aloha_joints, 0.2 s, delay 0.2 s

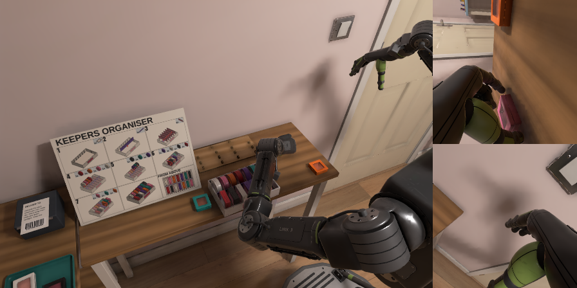R joints 72 65 -33 114 -107 102 -144, 450 -333 1077, 0 0 -100, 100 0 0, 96, tips 15 -12 123, 21 106 124, 4 106 125, -13 107 122, -28 104 102. L joints 44 18 -52 86 66 -51 -85, 542 -53 796, 65 -27 -71, 38 93 0, 45, tips 15 -6 124, 15 -88 126, 7 -44 74, -10 -40 66, -21 -39 60. Torso joints 354. Base. Camera -24 613 1621, 61 -39 -69, -54 -84 -1
[0.765, 0.307, -0.911, 1.509, 1.157, -0.884, -1.487, 0.47, 0.015, -0.006, 0.124, 0.015, -0.088, 0.126, 0.007, -0.044, 0.074, -0.010, -0.040, 0.066, -0.021, -0.039, 0.060, 1.252, 1.127, -0.572, 1.986, -1.874, 1.786, -2.509, 1.00, 0.015, -0.012, 0.123, 0.021, 0.106, 0.124, 0.004, 0.106, 0.125, -0.013, 0.107, 0.122, -0.028, 0.104, 0.102, 0.354, 0.000, 0.000, 0.000]

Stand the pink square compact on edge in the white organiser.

[0.764, 0.307, -0.911, 1.506, 1.158, -0.881, -1.491, 0.41, 0.015, -0.010, 0.124, 0.016, -0.085, 0.126, 0.007, -0.044, 0.074, -0.010, -0.040, 0.065, -0.021, -0.039, 0.060, 1.253, 1.127, -0.573, 1.986, -1.874, 1.786, -2.509, 1.00, 0.015, -0.012, 0.123, 0.021, 0.106, 0.124, 0.004, 0.106, 0.125, -0.013, 0.107, 0.122, -0.028, 0.104, 0.102, 0.354, 0.000, 0.000, 0.000]
